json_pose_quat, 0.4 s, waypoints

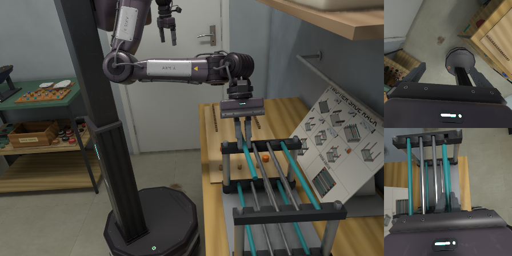R 100 -614 229, -26 -40 -88, -84 55 0, 11. L 371 244 333, 0 0 -100, 0 -100 0, 110. Base. Camera -328 -1053 634, 46 74 -49, 82 -56 -8
{"right": {"position": [0.100, -0.614, 0.229], "rotation": [0.217, 0.461, -0.852, 0.120], "gripper": 0.011}, "left": {"position": [0.371, 0.244, 0.333], "rotation": [0.000, 1.000, 0.000, -0.001], "gripper": 0.110}, "base": [0.000, 0.000, 0.000]}

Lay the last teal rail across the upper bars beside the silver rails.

{"right": {"position": [0.060, -0.665, 0.215], "rotation": [0.218, 0.457, -0.854, 0.118], "gripper": 0.007}}
